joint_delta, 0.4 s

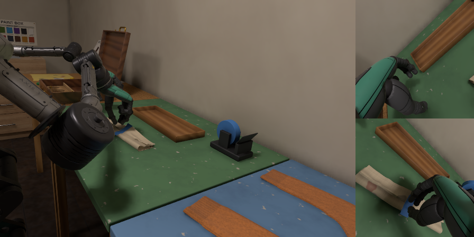R joints 51 25 -63 118 17 -95 61, 453 4 835, 0 -1 -100, 99 11 0, 6, tips 15 37 122, 23 58 124, 6 58 124, -10 41 65, -21 39 59. L joints 29 67 -31 124 36 -57 42, 513 242 860, 18 -2 -98, -97 16 -18, 64, tips 15 -7 125, 23 -86 125, 6 -86 125, -10 -40 66, -21 -39 60. Torso joints 218. Base. Camera 145 -754 1120, 56 77 -31, 82 -57 8

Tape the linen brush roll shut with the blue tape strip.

R485499490457480549499509t500495502i500504502m499503501r500499501l500500501 L500500500500500500500499t500500499i500500500m500500500r500500500l500500500 B500500500
